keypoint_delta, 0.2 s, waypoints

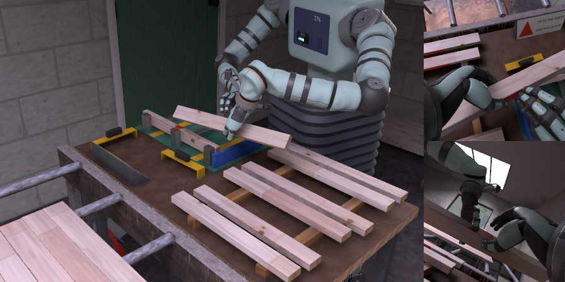R 51 512 1193, -29 41 -86, -37 -88 -29, 35, tips 13 15 104, 18 63 105, 4 63 106. L 62 532 1147, 0 65 76, 42 -69 59, 35, tips 15 -14 105, 19 -62 105, 4 -62 105. Base. Camera 705, 0 45 89, 100 -1 0

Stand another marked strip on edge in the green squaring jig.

R494512487494483492508516504t500511500i500489500m500489500 L500500500494509491506489509t504459483i498527490m499514496 B500500500
